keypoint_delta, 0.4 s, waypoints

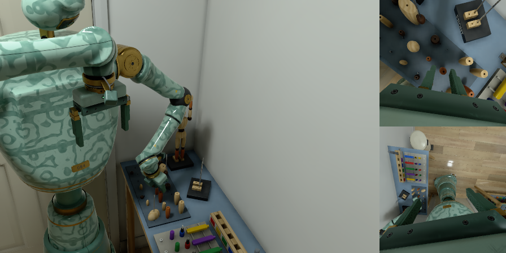R -176 435 671, 0 100 0, -74 1 -67, 110. L -58 988 1107, 25 92 29, 76 -1 -65, 33. Base. Camera 1080, 4 51 86, 100 -7 0

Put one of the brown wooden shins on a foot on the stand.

R500500500 L502540497 B500500500
